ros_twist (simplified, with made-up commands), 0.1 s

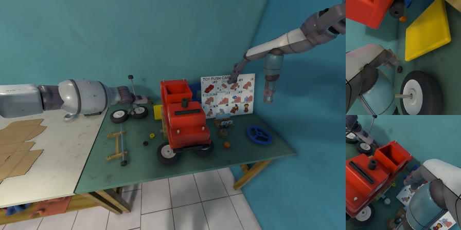R 526 -317 1224, 0 0 -100, 97 26 -1, 119, tips 21 -14 152, 30 130 154, 6 130 155. L 931 132 880, 43 29 -86, -58 81 -1, 119, tips 21 28 143, 30 -144 145, 6 -144 145. Base. Head -9 41. Camera 215 -12 1412, 74 -11 -66, -15 -99 0

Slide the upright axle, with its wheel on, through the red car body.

right_twist: {linear: {x: 0.000, y: 0.000, z: 0.000}, angular: {x: 0.00, y: 0.00, z: 0.00}}
right_gripper: {position: 0.119}
right_thumb: {thumb_x: 0.000, thumb_y: 0.000, thumb_z: 0.000}
right_index: {index_x: 0.000, index_y: 0.000, index_z: 0.000}
right_middle: {middle_x: 0.000, middle_y: 0.000, middle_z: 0.000}
left_twist: {linear: {x: 0.020, y: 0.008, z: -0.055}, angular: {x: 0.00, y: 0.00, z: 0.00}}
left_gripper: {position: 0.119}
left_thumb: {thumb_x: 0.000, thumb_y: 0.000, thumb_z: 0.000}
left_index: {index_x: 0.000, index_y: 0.000, index_z: 0.000}
left_middle: {middle_x: 0.000, middle_y: 0.000, middle_z: 0.000}
cmd_vel: {linear: {x: 0.000, y: 0.000}, angular: {z: 0.00}}
head: {pan: 0.00, tilt: 0.00}
